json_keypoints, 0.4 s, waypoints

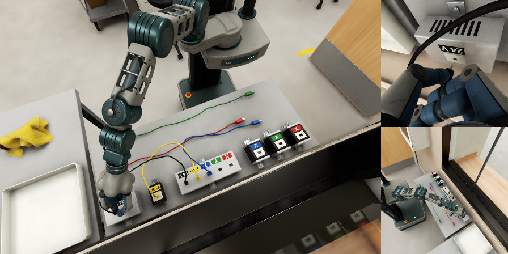R 642 -584 87, 60 -39 -69, 68 71 19, 7, tips 0 -3 155, -17 0 122, 0 23 160, 23 0 94. Base. Camera 692 -316 717, -38 7 -92, 27 96 -4
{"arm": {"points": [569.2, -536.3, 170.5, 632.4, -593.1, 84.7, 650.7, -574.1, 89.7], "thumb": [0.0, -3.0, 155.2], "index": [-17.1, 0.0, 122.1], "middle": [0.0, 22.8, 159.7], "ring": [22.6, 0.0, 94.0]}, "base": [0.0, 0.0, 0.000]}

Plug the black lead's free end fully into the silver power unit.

{"arm": {"points": [569.7, -532.5, 161.4, 634.5, -588.8, 76.9, 648.4, -574.9, 80.7], "thumb": [0.0, 12.4, 144.9], "index": [-24.9, 0.0, 107.7], "middle": [0.0, -0.1, 148.5], "ring": [23.5, 0.0, 98.1]}, "base": [0.2, 0.0, 0.000]}
